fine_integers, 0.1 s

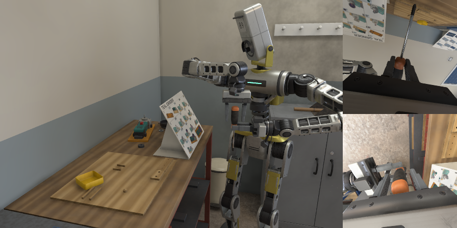R 409 46 251, 0 -1 -100, 50 -86 1, 55. L 409 46 216, 50 -87 0, 87 50 -1, 26. Base. Camera 1433 539 584, -74 -61 -27, -63 77 -1
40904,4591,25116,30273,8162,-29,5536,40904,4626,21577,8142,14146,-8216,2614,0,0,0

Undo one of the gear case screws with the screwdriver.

40906,4569,24348,30304,8142,22,5536,40886,4616,21617,8137,14138,-8219,91,-1,2,1
